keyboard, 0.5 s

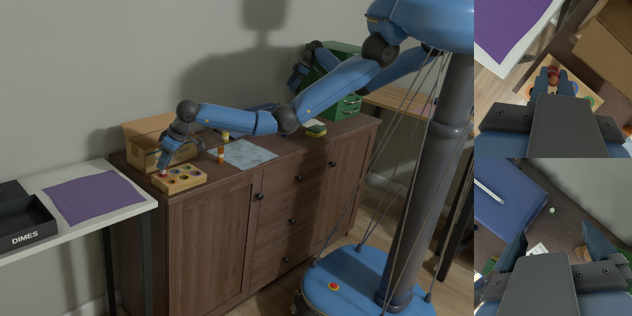R 318 546 2003, -43 90 0, -1 0 100, 94. L -207 632 1215, -38 92 12, 30 0 95, 19. Base. Camera 1511, 3 44 90, 100 -7 0

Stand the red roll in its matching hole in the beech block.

L> w1 z15
